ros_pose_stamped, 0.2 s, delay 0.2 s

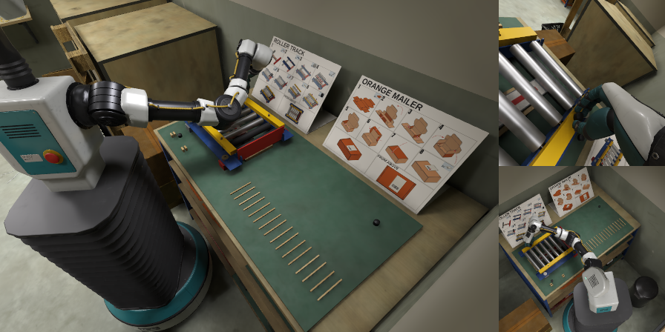R 471 -536 115, -1 0 -100, 67 74 -1, 13, tips 16 33 125, 24 62 126, 6 61 125, -10 43 56, -22 42 51. Base. Camera -590 -570 757, 69 2 -73, -3 -100 -6
pose: {position: {x: 0.4707, y: -0.5357, z: 0.1150}, orientation: {x: -0.359, y: -0.933, z: 0.002, w: 0.002}}
gripper: {position: 0.0130}
thumb: {thumb_x: 0.0156, thumb_y: 0.0335, thumb_z: 0.1247}
index: {index_x: 0.0240, index_y: 0.0616, index_z: 0.1257}
middle: {middle_x: 0.0063, middle_y: 0.0614, middle_z: 0.1253}
ring: {ring_x: -0.0100, ring_y: 0.0432, ring_z: 0.0556}
little: {little_x: -0.0218, little_y: 0.0416, little_z: 0.0509}
base: {forward: 0.0000, left: 0.0000, turn_left: 0.000}

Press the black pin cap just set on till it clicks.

pose: {position: {x: 0.4705, y: -0.5357, z: 0.1148}, orientation: {x: -0.359, y: -0.933, z: 0.002, w: 0.003}}
gripper: {position: 0.0199}
thumb: {thumb_x: 0.0153, thumb_y: 0.0295, thumb_z: 0.1247}
index: {index_x: 0.0240, index_y: 0.0648, index_z: 0.1258}
middle: {middle_x: 0.0063, middle_y: 0.0646, middle_z: 0.1254}
ring: {ring_x: -0.0100, ring_y: 0.0412, ring_z: 0.0596}
little: {little_x: -0.0218, little_y: 0.0406, little_z: 0.0539}
base: {forward: -0.0002, left: 0.0000, turn_left: 0.000}
